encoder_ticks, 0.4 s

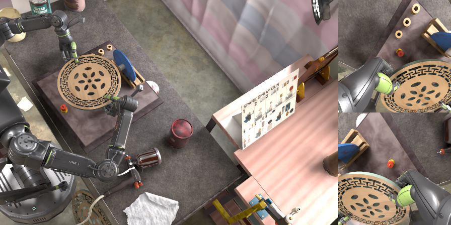R joints 68 47 -61 95 -78 85 -65, 470 -119 996, -25 89 -38, 20 -34 -92, 8, tips 15 31 124, 21 53 126, 4 54 125, -13 55 122, -28 59 109. L joints 54 45 -40 102 91 -96 124, 456 134 998, -16 -90 -41, -17 -38 91, 8, tips 15 -32 124, 18 -54 125, 3 -54 125, -13 -56 122, -29 -56 108. Torso joints 422. Base. Camera 39 -782 2452, 39 27 -88, 79 -59 17
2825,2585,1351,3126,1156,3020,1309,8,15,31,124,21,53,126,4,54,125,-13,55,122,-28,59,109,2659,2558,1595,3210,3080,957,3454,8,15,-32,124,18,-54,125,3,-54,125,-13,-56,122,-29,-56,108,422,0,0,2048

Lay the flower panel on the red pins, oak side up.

2790,2586,1336,3127,1140,2998,1305,0,19,64,111,19,33,116,4,47,122,-12,50,120,-27,57,109,2624,2558,1580,3205,3063,975,3450,0,21,-63,110,20,-35,116,5,-45,120,-12,-50,119,-26,-55,108,422,0,0,2048
